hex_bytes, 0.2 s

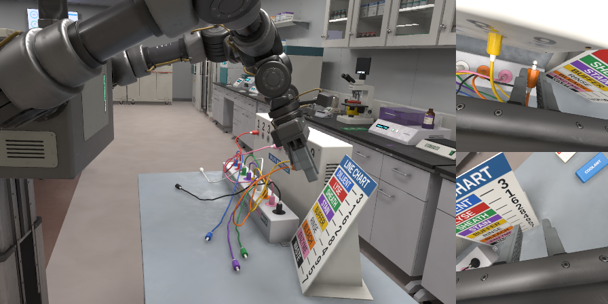R 187 227 724, 45 88 -13, -26 0 -96, 32. L 212 298 1017, 30 95 8, 25 0 -97, 15. Base. Camera 519, 1 25 97, 100 -5 0

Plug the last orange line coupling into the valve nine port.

800800800800800800B5085A800816800800800FF5800800800
